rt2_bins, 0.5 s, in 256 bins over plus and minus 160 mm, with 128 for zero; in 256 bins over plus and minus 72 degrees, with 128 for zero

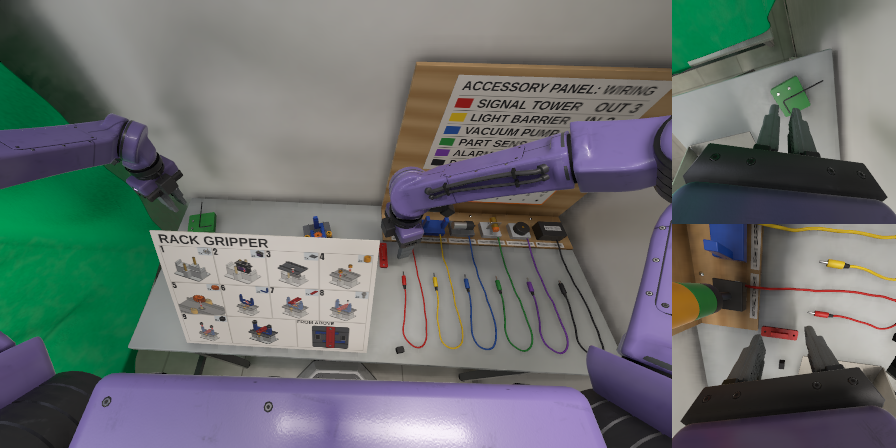R 447 -145 942, 3 -8 -100, -95 -30 0, 56. L 529 428 977, 1 3 -100, 88 -47 0, 17. Base. Head 1 58. Camera 119 2 1538, 54 1 -84, 3 -100 0

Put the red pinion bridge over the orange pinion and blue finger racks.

0 133 141 111 134 129 105 102 136 137 87 126 129 137 209 128 128 128 128 128
